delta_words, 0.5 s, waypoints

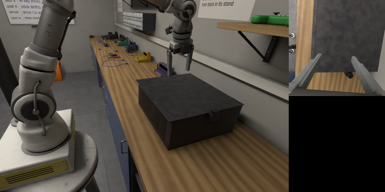R 157 226 641, 11 97 24, 92 -19 35, 80. Camera 562, 1 49 87, 100 -3 0

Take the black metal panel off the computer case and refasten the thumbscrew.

R right 152 down 96 near 89 tipnear 10 cw 13 tipleft 1
